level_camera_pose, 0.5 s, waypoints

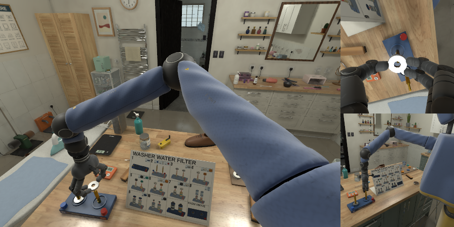R -363 665 454, -1 100 0, -54 0 -84, 37, tips 0 -31 159, 15 29 161, -15 27 160. Base. Camera 829, 0 51 86, 100 0 0
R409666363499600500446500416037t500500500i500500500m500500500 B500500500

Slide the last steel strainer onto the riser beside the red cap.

R409682363499600500446500416021t500508497i500493497m500494498
